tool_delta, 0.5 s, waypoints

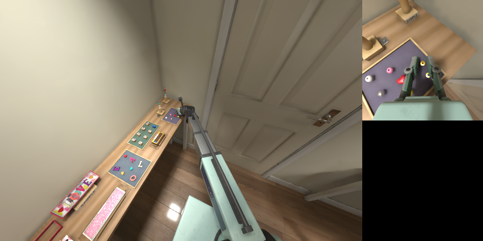R -23 725 782, -33 63 70, 90 0 43, 21. Camera 1569, 0 74 67, 100 0 0

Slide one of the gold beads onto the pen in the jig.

R500500500500500500487
